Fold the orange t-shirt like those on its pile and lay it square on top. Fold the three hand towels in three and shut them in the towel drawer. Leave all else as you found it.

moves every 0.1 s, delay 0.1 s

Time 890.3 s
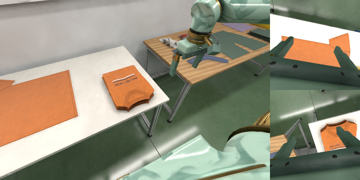C550 R564580339500600500406500467110e622519296 L378580285500600500406500466110e382495219 E481551

hold
hold
hold
hold
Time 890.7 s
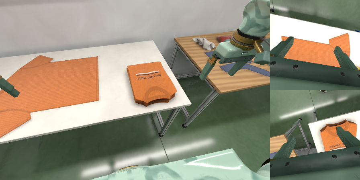C552 R580579329500600500402500482110e630519276 L387580304500600500402500481110e381494239 E490552

hold
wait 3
B500504500
B499511500
B499517500
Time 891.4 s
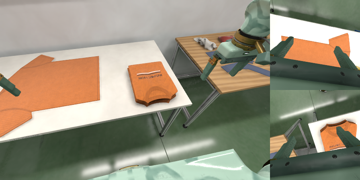C552 R580579328500600500402500482110e629519276 L387579304499600500402499482110e380494238 E490552

B499523500
B499529500
B498534500
B498539500
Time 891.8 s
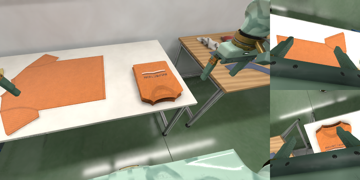C552 R580579328500600500402500482110e630519276 L388580304500600500402500482110e381494239 E490552

B498544500
B497548500
B497551500
B497554500
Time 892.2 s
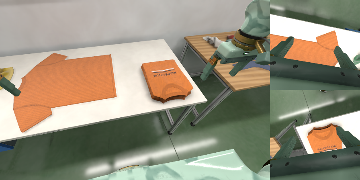C552 R581579328500600500402500482110e630519276 L388580304500600500402500482110e381494239 E490552

B497554500
B497557500
B497557500
B497557500
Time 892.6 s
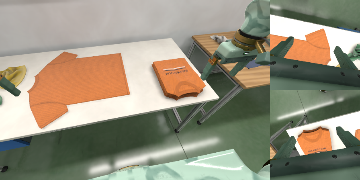C552 R581579328500600500402500482110e630519276 L388580304500600500402500482110e381494239 E490552

B497556500
B498553500
B498552500
B498548500
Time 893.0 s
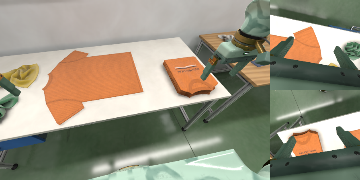C552 R581579328500600500402500482110e630519276 L388580304500600500402500482110e381494239 E490552

B497545500
B498539500
B498535500
B498530500
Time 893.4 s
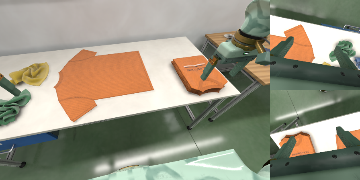C552 R581579328500600500402500482110e630519276 L388580304500600500402500482110e381494239 E490552

B499523500
B499517500
B499512500
hold
